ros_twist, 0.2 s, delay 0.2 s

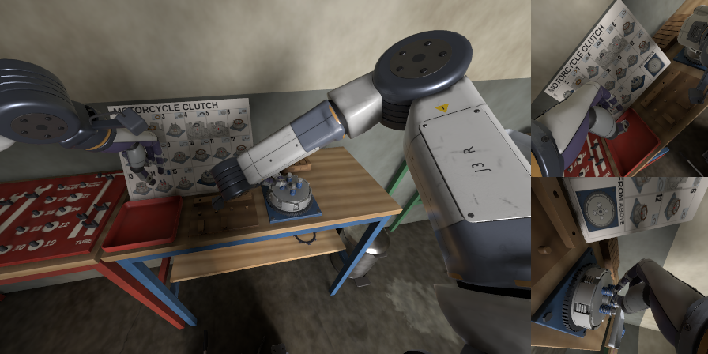R 535 -136 933, 8 -76 -65, 100 3 8, 0, tips 13 36 124, 16 56 124, 7 45 63, -10 43 56, -22 42 51. L 497 176 1033, 0 0 -100, -97 26 0, 11, tips 15 -28 124, 15 -66 126, 7 -43 74, -10 -40 66, -22 -39 59. Base. Camera 133 -15 1305, 75 -13 -65, -18 -98 0

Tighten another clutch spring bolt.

right_twist: {linear: {x: 0.000, y: 0.003, z: 0.000}, angular: {x: 0.03, y: 0.03, z: -0.35}}
right_gripper: {position: 0.000}
right_thumb: {thumb_x: 0.000, thumb_y: 0.000, thumb_z: 0.000}
right_index: {index_x: 0.000, index_y: 0.000, index_z: 0.000}
right_middle: {middle_x: 0.000, middle_y: 0.000, middle_z: 0.000}
right_ring: {ring_x: 0.000, ring_y: 0.000, ring_z: 0.000}
right_little: {little_x: 0.000, little_y: 0.000, little_z: 0.000}
left_twist: {linear: {x: 0.000, y: 0.000, z: 0.000}, angular: {x: 0.00, y: 0.00, z: 0.00}}
left_gripper: {position: 0.012}
left_thumb: {thumb_x: 0.000, thumb_y: 0.000, thumb_z: 0.000}
left_index: {index_x: 0.000, index_y: 0.000, index_z: 0.000}
left_middle: {middle_x: 0.000, middle_y: 0.000, middle_z: 0.000}
left_ring: {ring_x: 0.000, ring_y: 0.000, ring_z: 0.000}
left_little: {little_x: 0.000, little_y: 0.000, little_z: 0.000}
cmd_vel: {linear: {x: 0.000, y: 0.000}, angular: {z: 0.00}}
